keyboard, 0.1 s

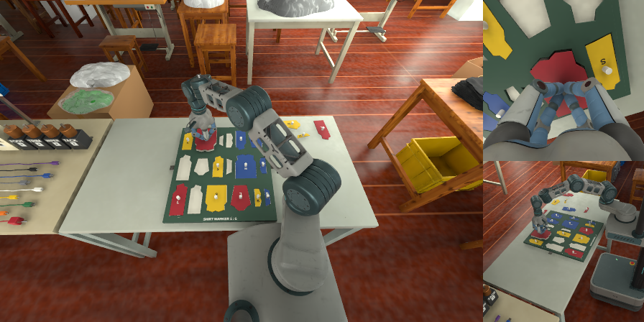R -173 677 602, -1 100 0, -35 -1 94, 5, tips 0 -10 157, 13 0 157, 0 14 158, -12 0 157. Base. Head -4 56. Camera 720, 0 83 56, 100 0 0

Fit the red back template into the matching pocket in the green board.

> d1 f3 s1 x5
